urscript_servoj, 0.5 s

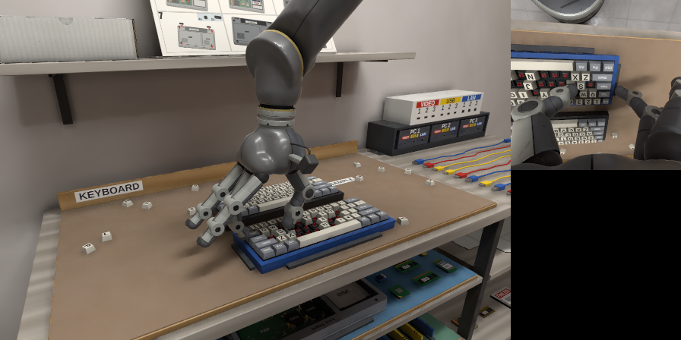R joints 43 26 40 120 -31 46 -71, 517 -45 66, 4 8 -100, 38 92 8, 67, tips 0 -44 172, 30 124 157, 0 46 177, -30 124 157. Torso joints 686. Base. Camera 203 349 352, 61 -71 -35, -76 -65 -2
servoj([0.7463, 0.4528, 0.6945, 2.0929, -0.5329, 0.8024, -1.2424])
rq_move(143)
set_thumb([0.000, -0.044, 0.172])
set_index([0.030, 0.124, 0.157])
set_middle([0.000, 0.046, 0.177])
set_ring([-0.030, 0.124, 0.157])
set_torso([0.686])
set_base([0.000, 0.000, 0.0000])

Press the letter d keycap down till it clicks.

servoj([0.8287, 0.4411, 0.7544, 2.1033, -0.4617, 0.7987, -1.3273])
rq_move(134)
set_thumb([0.000, -0.050, 0.174])
set_middle([0.000, 0.044, 0.174])
set_ring([-0.030, 0.124, 0.158])
set_torso([0.685])
set_base([0.000, 0.000, 0.0006])
